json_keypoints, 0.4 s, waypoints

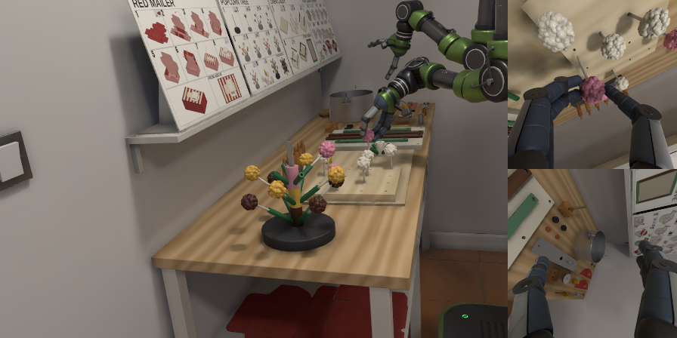R 458 -507 308, 68 -52 -52, 41 -31 86, 126, tips 0 -75 146, 12 74 147, -12 74 147. L 429 50 144, 52 11 -85, 43 82 37, 31, tips 0 25 145, 12 -23 146, -12 -24 147. Base. Camera 191 1496 507, 38 -88 -29, -92 -36 -12
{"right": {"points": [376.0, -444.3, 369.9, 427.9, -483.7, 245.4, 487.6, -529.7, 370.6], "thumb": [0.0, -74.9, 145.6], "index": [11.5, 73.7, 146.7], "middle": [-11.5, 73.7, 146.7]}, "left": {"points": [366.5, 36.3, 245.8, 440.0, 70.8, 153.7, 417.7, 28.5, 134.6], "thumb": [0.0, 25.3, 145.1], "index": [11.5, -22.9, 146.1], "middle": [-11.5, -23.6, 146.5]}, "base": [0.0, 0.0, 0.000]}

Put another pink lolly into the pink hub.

{"right": {"points": [376.4, -444.3, 369.6, 428.2, -483.9, 245.2, 488.0, -529.7, 370.4], "index": [11.5, 73.6, 146.8], "middle": [-11.5, 73.6, 146.8]}, "left": {"points": [451.1, 89.7, 275.1, 515.6, 150.2, 191.9, 505.3, 121.6, 171.2], "thumb": [0.0, 15.8, 142.6], "index": [11.5, -16.4, 144.6], "middle": [-11.5, -15.3, 144.6]}}
